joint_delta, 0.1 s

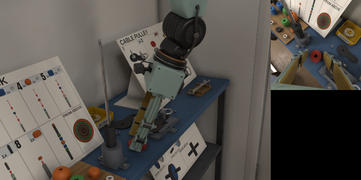R joints 18 42 127 100 20 28, 715 -107 37, 34 25 -91, 58 -81 -1, 71. Torso joints 47. Camera 272 506 495, 54 -75 -38, -83 -56 -7

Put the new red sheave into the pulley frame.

R499504501522500478500
